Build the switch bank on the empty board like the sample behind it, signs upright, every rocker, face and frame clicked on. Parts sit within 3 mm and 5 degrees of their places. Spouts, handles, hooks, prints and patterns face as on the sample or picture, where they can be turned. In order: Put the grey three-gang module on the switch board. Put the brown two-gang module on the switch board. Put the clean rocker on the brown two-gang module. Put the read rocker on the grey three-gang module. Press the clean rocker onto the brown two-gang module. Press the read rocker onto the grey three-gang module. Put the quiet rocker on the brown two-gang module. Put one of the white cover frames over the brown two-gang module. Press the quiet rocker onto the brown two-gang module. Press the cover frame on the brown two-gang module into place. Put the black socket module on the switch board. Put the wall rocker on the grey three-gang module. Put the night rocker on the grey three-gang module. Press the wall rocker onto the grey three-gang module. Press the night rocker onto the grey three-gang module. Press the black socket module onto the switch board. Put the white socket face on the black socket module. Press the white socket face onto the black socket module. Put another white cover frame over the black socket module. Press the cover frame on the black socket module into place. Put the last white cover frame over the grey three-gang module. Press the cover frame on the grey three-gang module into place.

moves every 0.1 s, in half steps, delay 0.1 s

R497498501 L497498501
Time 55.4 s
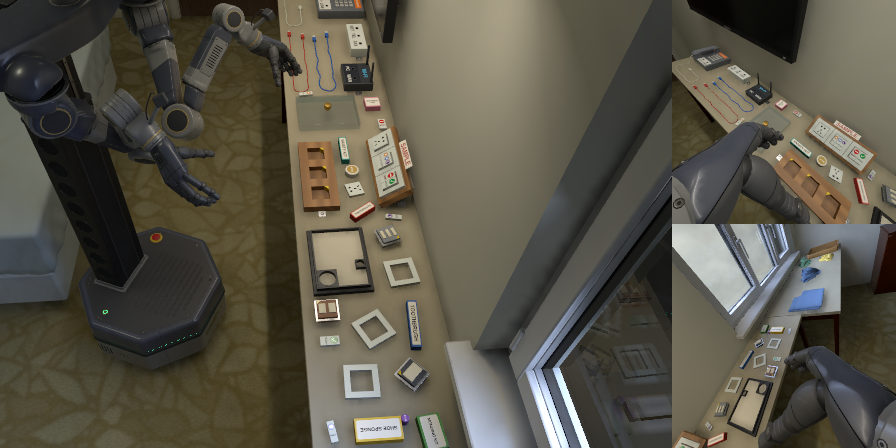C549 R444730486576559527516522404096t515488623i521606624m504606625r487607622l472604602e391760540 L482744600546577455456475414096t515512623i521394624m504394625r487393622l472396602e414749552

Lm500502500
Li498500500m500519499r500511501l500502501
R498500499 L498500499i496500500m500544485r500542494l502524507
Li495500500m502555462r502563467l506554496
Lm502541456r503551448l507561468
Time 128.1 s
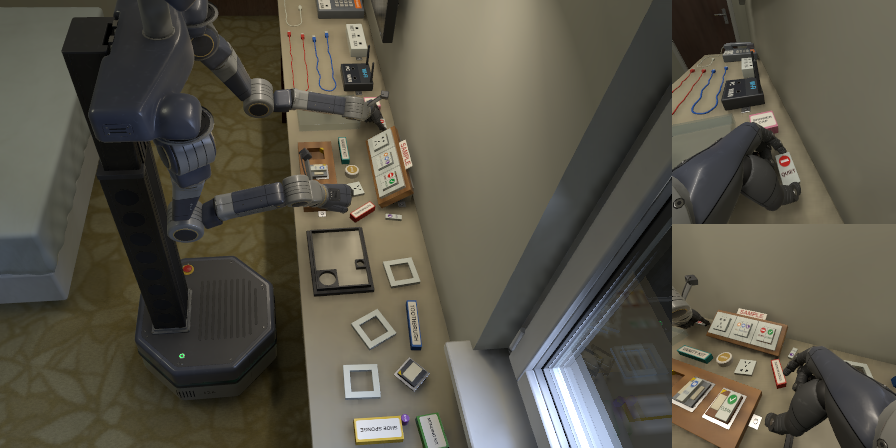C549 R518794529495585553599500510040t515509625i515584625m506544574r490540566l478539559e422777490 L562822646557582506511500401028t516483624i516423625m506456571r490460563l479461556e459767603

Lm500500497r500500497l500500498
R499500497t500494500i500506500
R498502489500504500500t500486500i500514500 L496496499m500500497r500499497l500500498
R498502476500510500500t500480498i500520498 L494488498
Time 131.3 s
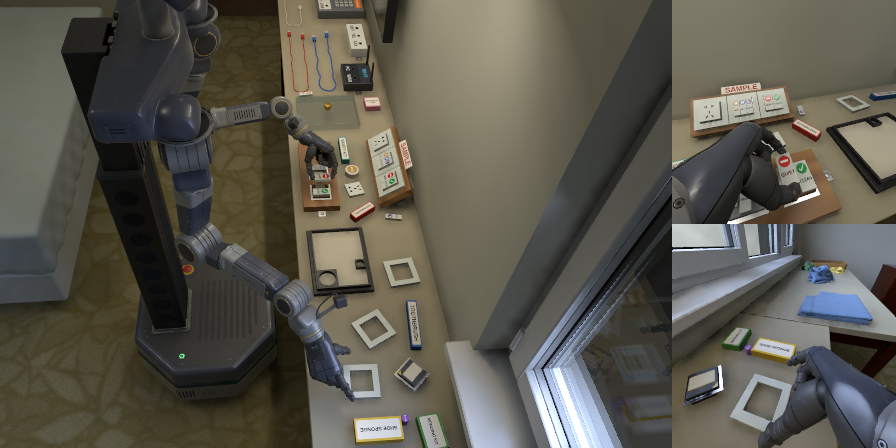C549 R527810403557582504506501400072t515488623i515606624m506544574r490540566l478539559e433778474 L509806561506582443401500489028t515483624i515423625m506455563r490457556l478458551e404775573

L495506496
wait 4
R499498502
R499498504 L499500504
hold
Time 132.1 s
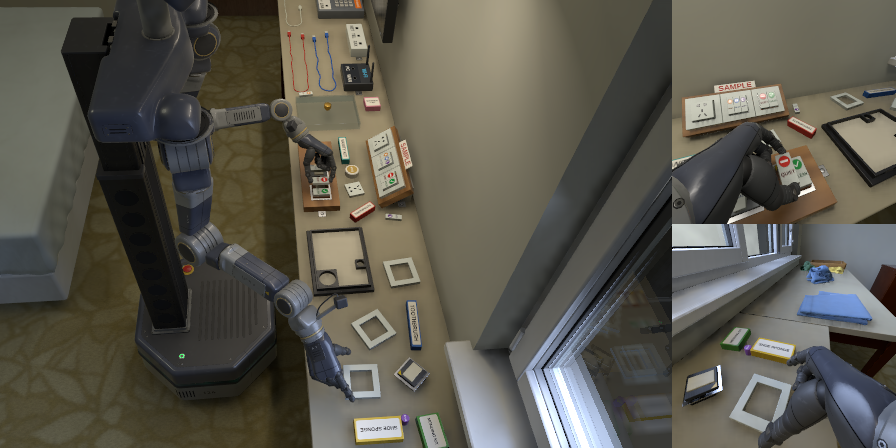C549 R527810403557582504506500400072t515488623i515606624m506544574r490540566l478539559e433778474 L508807560506582443400500490028t515483624i515423625m506455563r490457556l478458551e404775573

hold
L497498501
hold
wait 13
R506508502 L499510504502500501500
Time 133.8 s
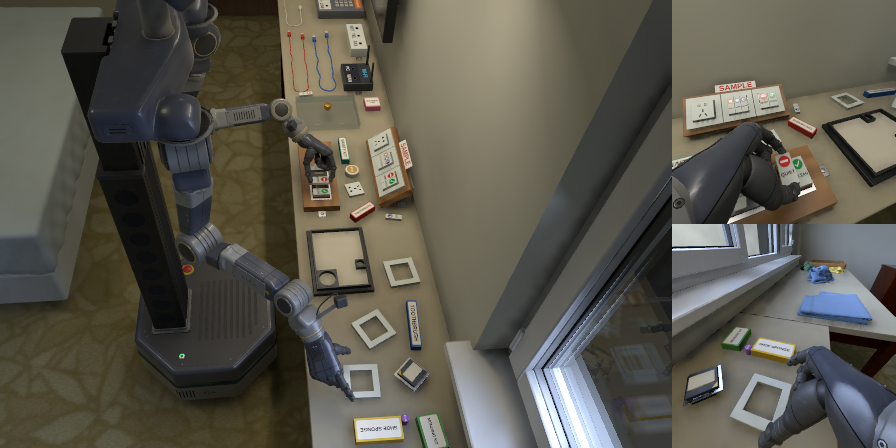C549 R527810403557582504506501400072t515488623i515606624m506544574r490540566l478539559e433778474 L508807561506582443400500490028t515483624i515423625m506455563r490457556l478458551e404775573

R511518504 L498520506
R521530506 L499520504
R526538505498500499500 L499516502
R524536505 L497512501
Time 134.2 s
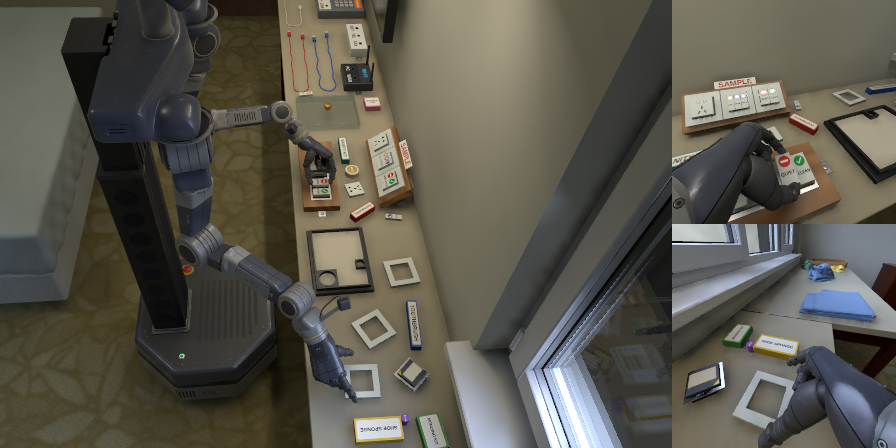C549 R531816404557582504506500400072t515488623i515606624m506544574r490540566l478539559e434778471 L508811561505582443400499490028t515483624i515423625m506455563r490457556l478458551e404775573

R518528504e504498478 L498508499
R510518502 L498508499
R504510500500502500500 L498508499
L497504501
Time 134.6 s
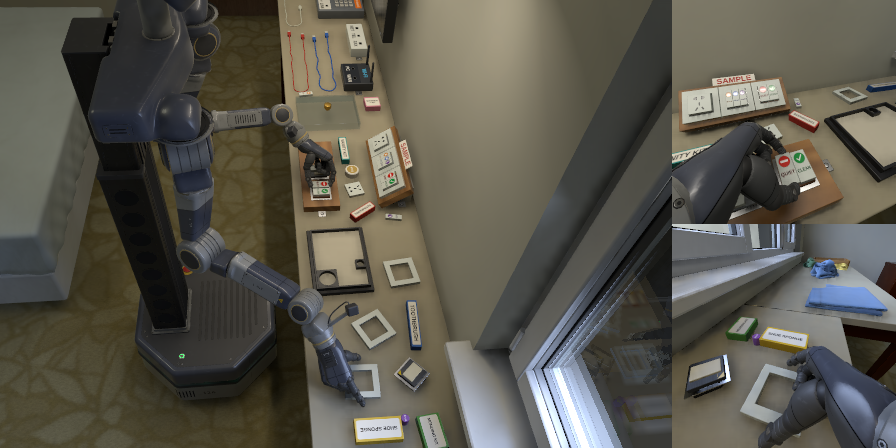C549 R534821404557582503505500400072t515488623i515606624m506544574r490540566l478539559e435778468 L508813561505582443401500490028t515483624i515423625m506455563r490457556l478458551e404775572

hold
hold
Rt500504501i500490502
Rt500512502i500489502
Rt500511501i500491501
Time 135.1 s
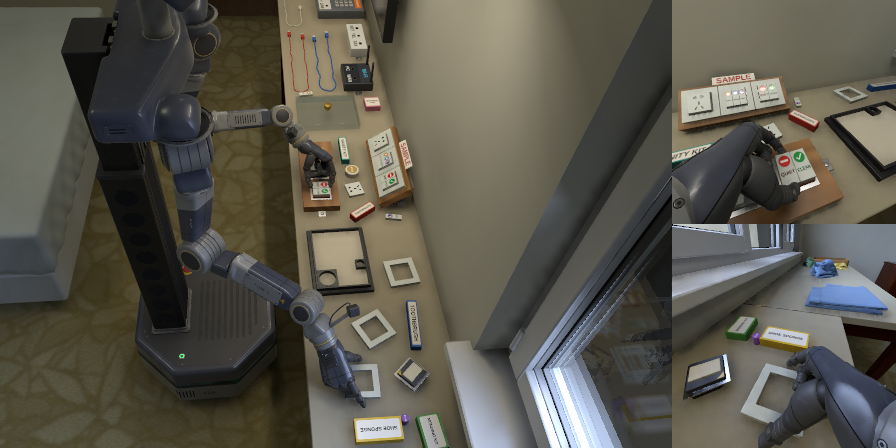C549 R535822404557582503505500400067t515490624i515600625m506544574r490540566l478539559e435778468 L508813561505582443401500490028t515483624i515423625m506455563r490457556l478458551e404775572

Rt500506500i500495500
Rt500501500
Rt500507502i500490502m500500498r500501498l501500499
Rt500515503i500484502m500500497r500500497l501500497
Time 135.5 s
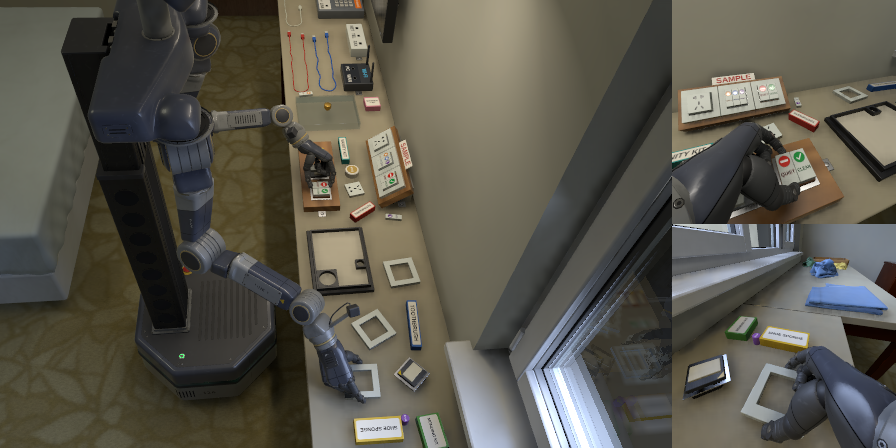C549 R535822404557582503505500400058t515496624i515595625m506544574r490540566l478539559e435778468 L508813561505582443401500490028t515483624i515423625m506455563r490457556l478458551e404775572

Rt501519502i501483501m500500497r500500497
Rm500500497r500500497l501500497
Rm500500497r500500497l501500498
Rt500517501i500483501m500500497r500500497l500500498
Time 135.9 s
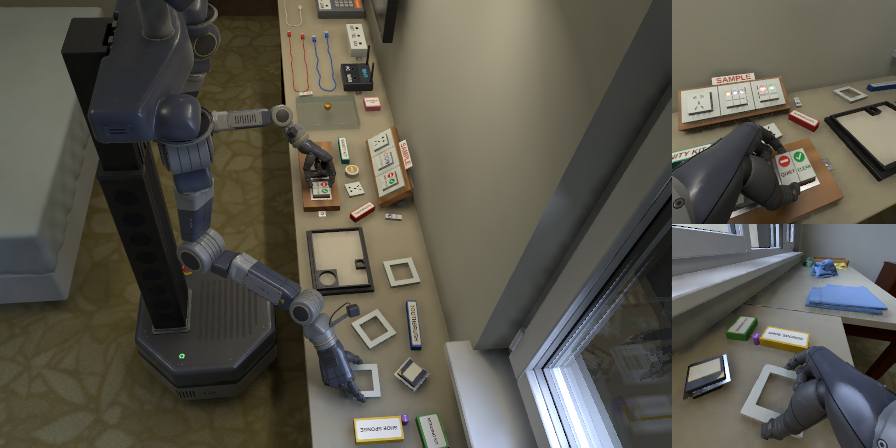C549 R535822404557582503505500400056t515498625i515594626m506544570r490540562l479539556e435778468 L508813561505582443401500490028t515483624i515423625m506455563r490457556l478458551e404775572

Rm500500497r500500497l500500498
hold
Rm500500497r500501497l500501498
hold
Rm500500497l500501498
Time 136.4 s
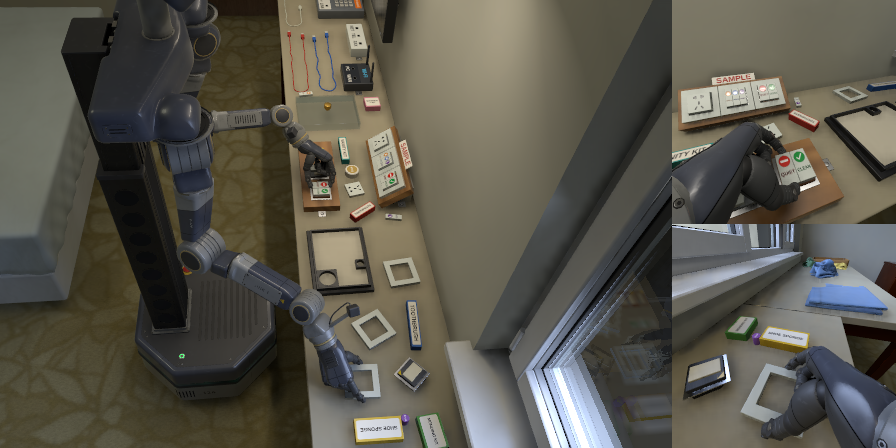C549 R535822404557582503505500400056t515498625i515594626m506544565r491541557l479540552e435778468 L508813561505582443400500490028t515483624i515423625m506455563r490457556l478458551e404775572

Ri501483501r499501499l500501499
Lt501486498i501513498
Rm500501499r499501499l500501499 Lt500495500i500504500
Lt500501500i500499500
Lt500502500i500498500
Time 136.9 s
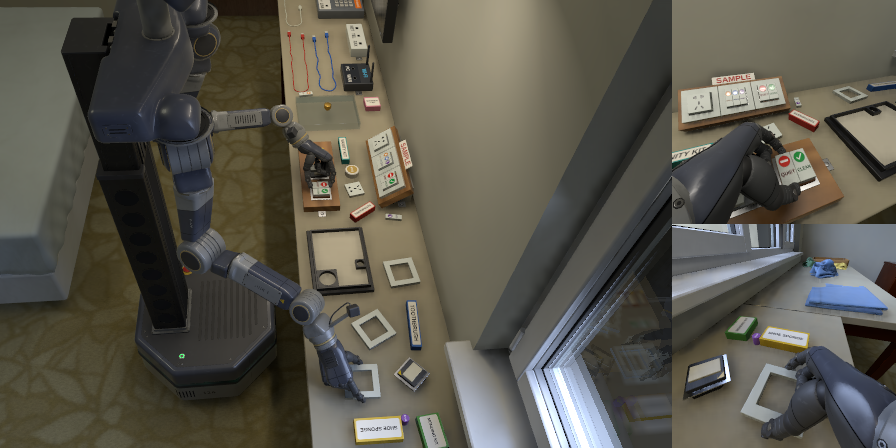C549 R535822404557582503505500400056t515498625i515594626m506545563r490542556l478542551e435778468 L508813561505582443400499490032t515485625i515421625m506455563r490457556l478458551e404775572

Rr500502499 Lt500503500i500497500
Lt500504500i500496500
Lt499506500i500495500m500501505r500502504l500502504
Li500497500m500501506r500501504l500501503
Lt500502500m500500506r500502507l501502506
Lm500500506r500501504l501501503
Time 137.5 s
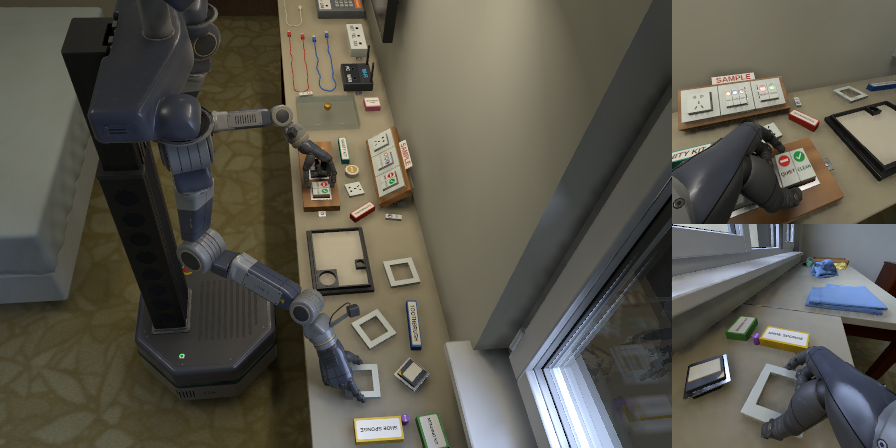C549 R535822404557582503505500400056t515498625i515594626m506545563r490543555l478542551e435778468 L508813561505582443400499490039t515490625i515416625m506456567r490458559l478460554e404775572

Lm500500505r500500503l500500502
R499494502 L497492501m500501504r500500502l500500502
R499488502 L497486501r500500502l501501502
R497476501 L497484501499500502500r500500502l501501503
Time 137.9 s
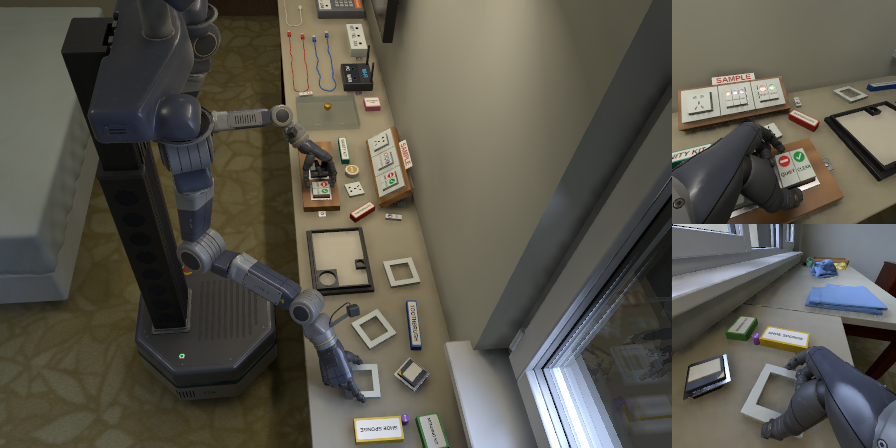C549 R535821404557582503505500400056t515498625i515594626m506545563r490543555l478542551e435778468 L508812561505582443401500490038t515490625i515416625m506456573r490459564l478461557e403775572

R497468501 L500484500502500501500m500500501r500500502
R497464501 L500486500510500502500r500501501
R498466499 L498494499518500503500t500497500i501504500
R498474499 L497498497527500502500t500489500i501512500
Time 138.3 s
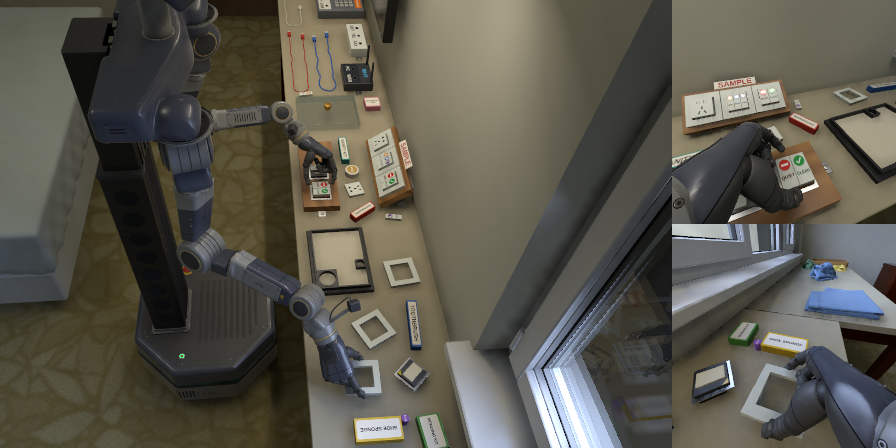C549 R535815404557582503505500400056t515498625i515594626m506545563r490543555l478542551e435778468 L508810561504585448401498490038t515490625i515416625m506457574r490460566l479461560e404775573

R499482502 L500498496535500503500t500489500i500512500
R499490502 L500496496537500503500t500490500i500512500
L500496496537500503500t500492500i500505500
L498498495537500503500t500497500i500504500
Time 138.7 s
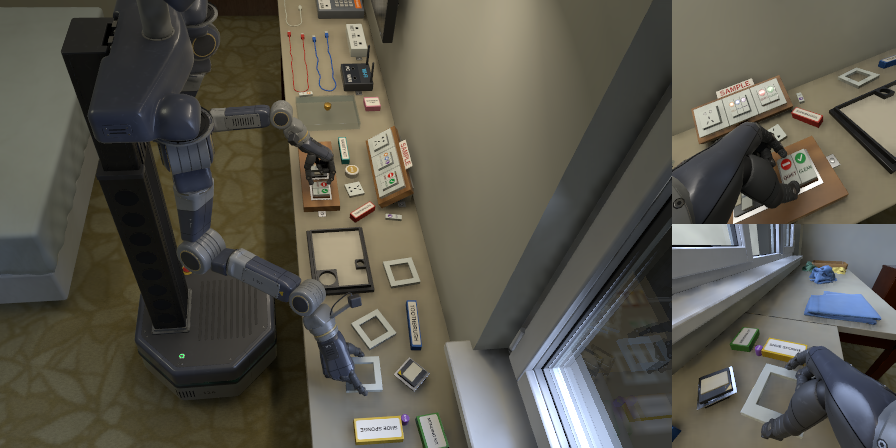C549 R535812404557582503505500400056t515498625i515594626m506545563r490543555l478542551e435778467 L508810561502596471401499490020t515478625i515430626m507457574r490460566l479461560e405776577

L499498497537500503500t500496500
L501498498532500501500t500497499i500506499m500500499
L499498497525500501500t500498500i500501500m499500500
L498500499515500501500
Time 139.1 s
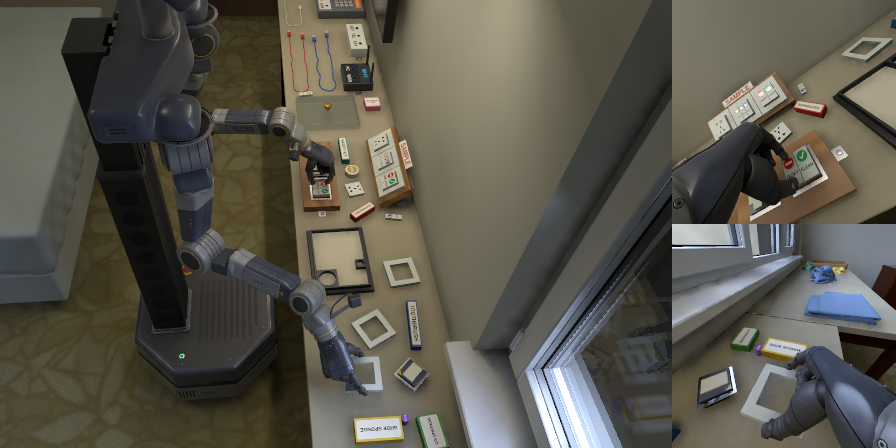C549 R535812404557582503505500400056t515498625i515594626m506545563r490543555l478542551e435778467 L508809561500600496401500489013t515473624i515434625m507457574r490460566l479461560e409777581

Rt499516501
hold
hold
Lm501500500
